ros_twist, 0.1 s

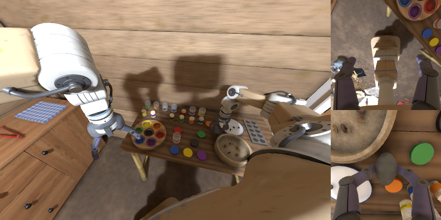R 303 -602 58, 0 0 -100, 71 71 0, 39, tips 0 -27 145, 0 28 146. L 348 -16 321, 0 0 -100, 0 -100 0, 126, tips 0 75 146, 0 -74 147. Base. Head -32 42. Camera 88 -49 675, 63 -39 -67, -53 -85 0

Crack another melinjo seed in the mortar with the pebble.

right_twist: {linear: {x: -0.077, y: 0.021, z: 0.259}, angular: {x: -0.01, y: 0.00, z: -0.24}}
right_gripper: {position: 0.024}
right_thumb: {thumb_x: 0.000, thumb_y: 0.000, thumb_z: 0.000}
right_index: {index_x: 0.000, index_y: 0.000, index_z: 0.000}
left_twist: {linear: {x: 0.000, y: 0.000, z: 0.000}, angular: {x: 0.00, y: 0.00, z: 0.00}}
left_gripper: {position: 0.126}
left_thumb: {thumb_x: 0.000, thumb_y: 0.000, thumb_z: 0.000}
left_index: {index_x: 0.000, index_y: 0.000, index_z: 0.000}
cmd_vel: {linear: {x: 0.000, y: 0.000}, angular: {z: 0.00}}
head: {pan: 0.00, tilt: 0.00}
